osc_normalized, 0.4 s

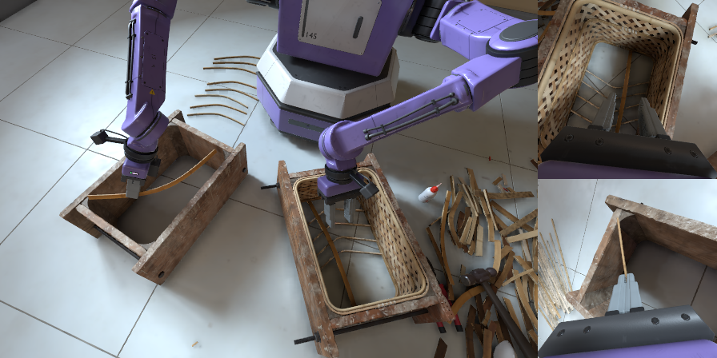R 702 -349 195, 44 -26 -86, -84 -45 -30, 2. L 582 165 183, 38 29 -88, 61 -79 1, 40. Camera 885 71 792, -49 -16 -86, -34 94 2

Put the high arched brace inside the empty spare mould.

[-0.004, 0.004, -0.480, 0.000, 0.000, 0.000, 1.00, 0.047, 0.048, -0.320, 0.000, 0.000, 0.000, 0.15]
